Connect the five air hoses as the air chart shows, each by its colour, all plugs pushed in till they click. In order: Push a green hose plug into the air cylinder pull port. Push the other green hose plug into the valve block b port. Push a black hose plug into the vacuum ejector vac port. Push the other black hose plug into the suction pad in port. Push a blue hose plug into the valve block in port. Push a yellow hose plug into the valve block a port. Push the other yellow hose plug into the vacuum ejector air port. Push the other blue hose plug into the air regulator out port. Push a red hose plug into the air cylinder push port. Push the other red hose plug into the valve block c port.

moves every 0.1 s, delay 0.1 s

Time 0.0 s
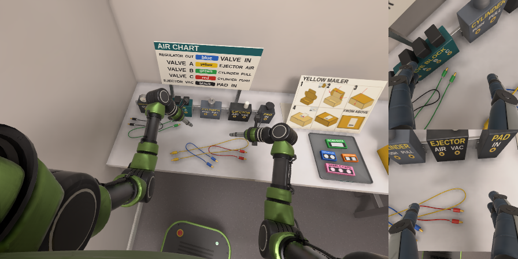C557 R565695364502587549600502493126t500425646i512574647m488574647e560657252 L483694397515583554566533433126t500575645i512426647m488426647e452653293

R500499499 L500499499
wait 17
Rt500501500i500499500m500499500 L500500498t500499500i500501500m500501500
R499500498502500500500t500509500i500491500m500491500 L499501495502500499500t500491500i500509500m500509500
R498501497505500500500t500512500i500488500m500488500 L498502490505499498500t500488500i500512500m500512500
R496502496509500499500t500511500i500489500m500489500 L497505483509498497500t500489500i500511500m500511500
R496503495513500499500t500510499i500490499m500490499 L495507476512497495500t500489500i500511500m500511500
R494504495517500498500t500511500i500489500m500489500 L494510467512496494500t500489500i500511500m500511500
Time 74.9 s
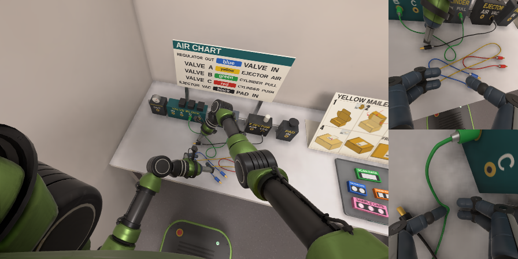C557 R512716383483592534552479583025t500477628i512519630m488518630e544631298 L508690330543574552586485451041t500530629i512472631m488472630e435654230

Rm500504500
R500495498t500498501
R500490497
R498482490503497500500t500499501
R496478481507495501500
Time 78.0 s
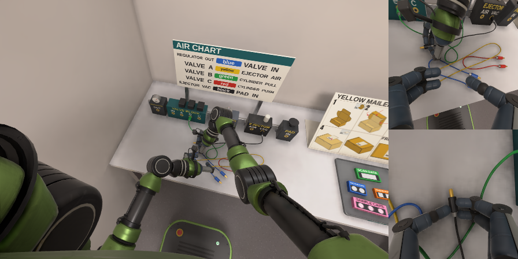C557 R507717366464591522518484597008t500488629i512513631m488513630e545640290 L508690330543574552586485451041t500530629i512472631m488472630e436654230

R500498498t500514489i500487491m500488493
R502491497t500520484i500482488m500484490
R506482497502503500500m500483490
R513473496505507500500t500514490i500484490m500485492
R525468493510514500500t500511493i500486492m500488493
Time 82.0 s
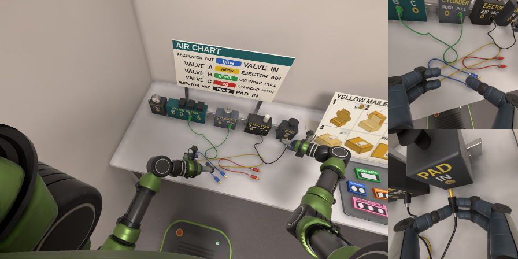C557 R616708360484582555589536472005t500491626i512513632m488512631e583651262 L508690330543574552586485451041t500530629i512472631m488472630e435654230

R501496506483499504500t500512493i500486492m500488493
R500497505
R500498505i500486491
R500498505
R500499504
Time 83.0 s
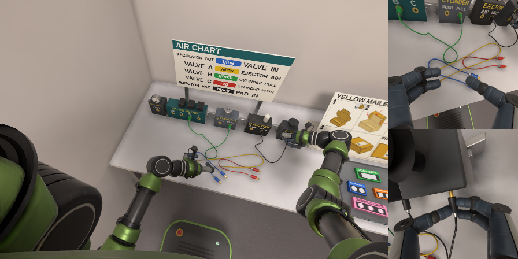C557 R617708363479591536587534466005t500490626i512513632m488512631e590643273 L508690330543574552586485451041t500530629i512472631m488472630e435654230

Rt500516489i500483489m500484490
Rt500517487i500481487m500483489
hold
R500499501
hold
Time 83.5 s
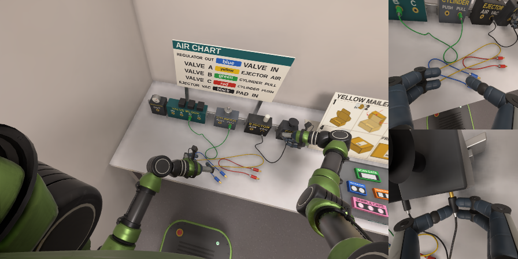C557 R617708364479591536587534466005t500491626i512513632m488512631e590643273 L508690330543574552586485451041t500530629i512472631m488472630e435654230

hold
R501499503
R501498505
R502498507
R502498509
R503497510499500500500
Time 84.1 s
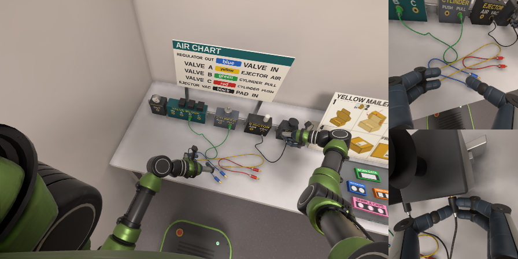C557 R617708365479591536587534466005t500491626i512513632m488512631e590642275 L508690330543574552586485451041t500530629i512472631m488472630e435654230

R503497511
R504496513
R505496514
R505497513
R504496510
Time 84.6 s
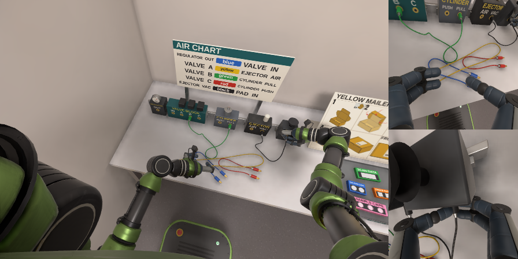C557 R618708367478591534587534465005t500491625i512513632m488512631e593639278 L508690331543573553586485451041t500530629i512472631m488472630e436654231

hold
hold
hold
R502498505t500514491i500484489m500485491
R500498500t500502498i500496495m500497496
R499497499t500486503i500510498m500510499
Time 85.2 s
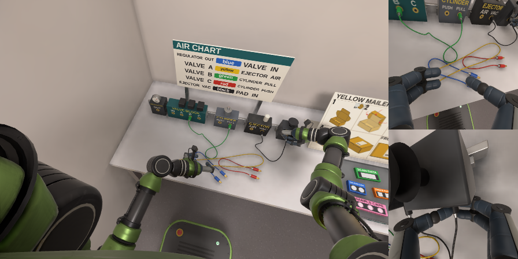C557 R618708367478591535587534465005t500491626i512513632m488512631e593639279 L508690331543573553586485451041t500530629i512472631m488472630e436654231

R498494497501500499500t500480504i500515499m500515500
R496490494503499497500t500478504i500517500m500517501
R494487489506498492500t500488502m500511501
R490482484511496484500t500496500i500504500m500504500
R484479480515494477500t500501500 L499499498
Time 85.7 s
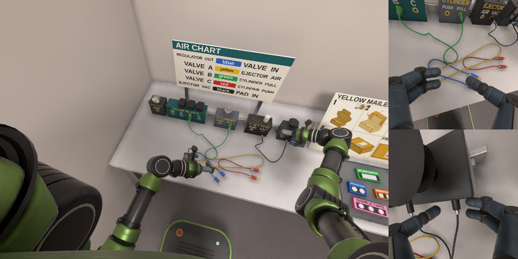C557 R617705365483591539589531468042t500470629i512529630m488529631e589643273 L508690330543574552586485451041t500530629i512472631m488472630e435654229

R478478476518491471500i500498500m500499500
R473478473518489468500i500499500
R465479470516484468500
R458479468513480469500
R451480467508476472500
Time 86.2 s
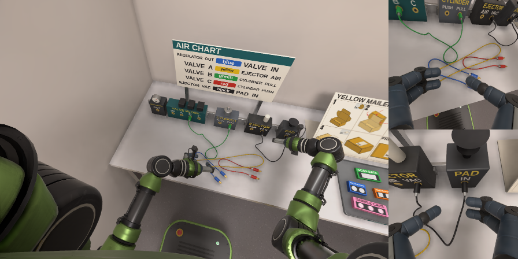C557 R610698357508583556598502482040t500471629i512528630m488528631e571656254 L508690330543574552586485451041t500530629i512472631m488472630e435654230

R447482467505475475500
R448485471503477478500
R452489475503480480500
R461492481502486485500
R470494485502492490500
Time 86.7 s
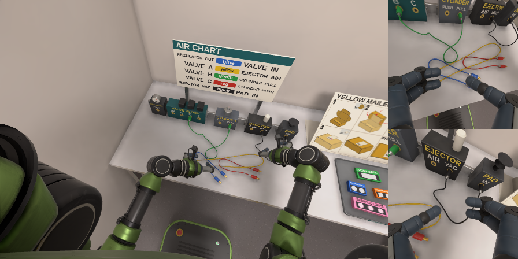C557 R589691345517573567593466514040t500471629i512528630m488528631e557660237 L509690330543574552586485451041t500530629i512472631m488472630e435654230

R482496491
hold
hold
hold
hold
B502504500
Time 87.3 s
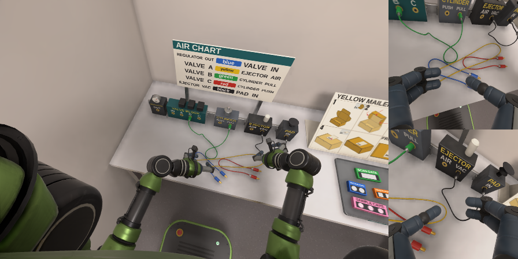C557 R583689343518571568590460518040t500471629i512528630m488528631e554660231 L508690330543574552586485451041t500530629i512472631m488472630e435654230

B508515499
B515528498
B521539498
R494500504 B524545498
L497501503500500500500 B523543498
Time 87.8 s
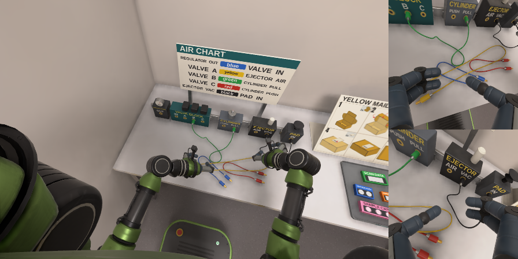C557 R582689344518570569590460517040t500471629i512528630m488528631e552660232 L507690331543573553586486451041t500530629i512472631m488472630e434654232

B518534499
B511520499
hold
hold
hold
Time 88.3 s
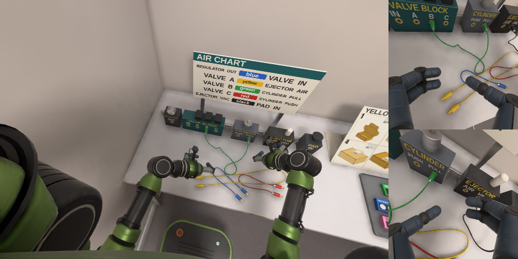C557 R584689341518571568590460518040t500471629i512528630m488528631e556660228 L510690329543573552586485451041t500530629i512472631m488472630e437654228

hold
hold
hold
hold
hold
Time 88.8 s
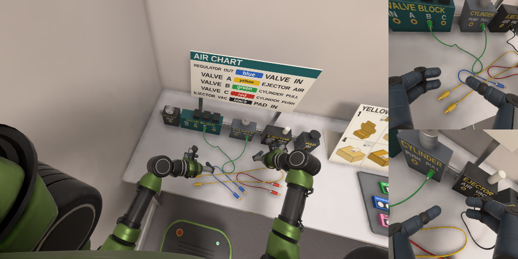C557 R583690343518571568590460518040t500471629i512528630m488528631e554660230 L509690330543573553586485451041t500530629i512472631m488472630e435654230

hold
hold
R500500499 L500500499
Re500495499 Le500496500
R499500500e499491498 Le500491500
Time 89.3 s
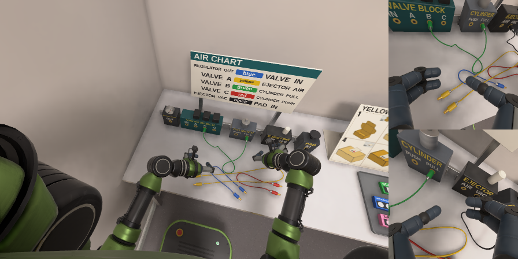C557 R583690343518571568590460518040t500471629i512528630m488528631e554660231 L508690330543573553586486451041t500530629i512472631m488472630e435654231

Re499486498 Le500486500
Re499482497 L500500499e500482500
Re499479497 Le500479500
Re499476497 Le501476501
Re499474497 Le501474501
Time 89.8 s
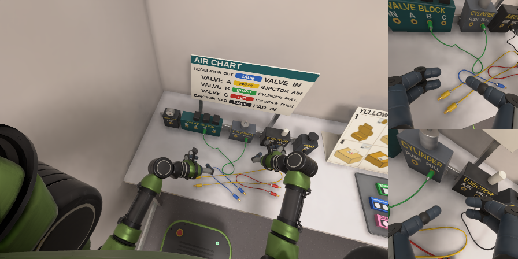C557 R583695343518571568590460518040t500471629i512528630m488528631e554660230 L509695330543573553586486451041t500530629i512472631m488472630e435654231

Re499472498 Le501473502
Re499471498 Le501473503
Re500471499 Le502473503
Re500472500 Le502474504
Re500474500 Le502476504
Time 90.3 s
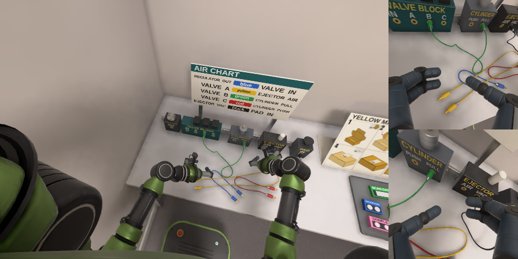C557 R583706343518571568590460518040t500471629i512528630m488528631e553660229 L509706330543573553586486451041t500530629i512472631m488472630e436655231

Re500477501 Le502478504
Re500480501 L499499499e502482503
R500498499e500484501 Le501485503
Re500489501
hold
